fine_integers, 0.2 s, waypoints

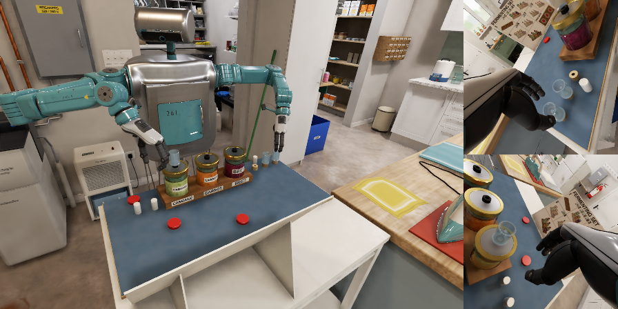R 443 -204 1099, -1 0 -100, 82 57 0, 46, tips 16 16 125, 21 77 126, 4 77 125. L 382 345 1002, 0 -1 -100, -83 56 -1, 45, tips 15 -17 124, 21 -77 125, 4 -78 125. Base. Camera 1086 -331 1480, -74 46 -49, 51 86 4
44330,-20440,109908,-14588,-27756,30,4600,1558,1594,12470,2107,7717,12557,354,7671,12527,38182,34476,100174,14695,-27741,129,4518,1495,-1727,12410,2067,-7657,12515,385,-7834,12504,0,0,0

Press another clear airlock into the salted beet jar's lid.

46478,-24589,107623,-14618,-27767,58,4671,1553,1569,12469,2103,7648,12552,403,7720,12525,38171,34480,100013,14781,-27678,82,4787,1493,-1548,12424,2064,-7760,12527,384,-7832,12478,-3,8,1
